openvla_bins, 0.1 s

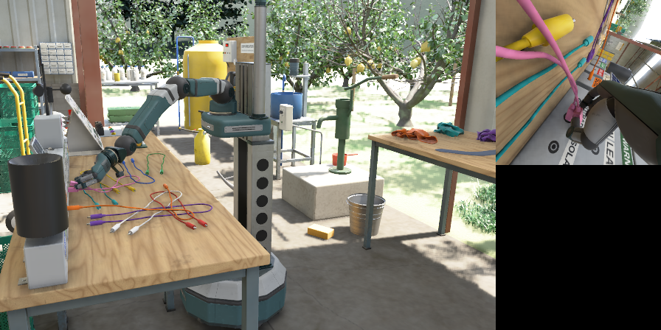R -566 66 1422, -86 45 -24, 38 26 -89, 5, tips 18 32 106, 18 60 108, 7 43 68. Base. Camera 482, 1 -97 -25

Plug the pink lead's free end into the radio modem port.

128 128 128 128 128 128 0 128 128 128 128 128 128 128 128 128 128 128 128
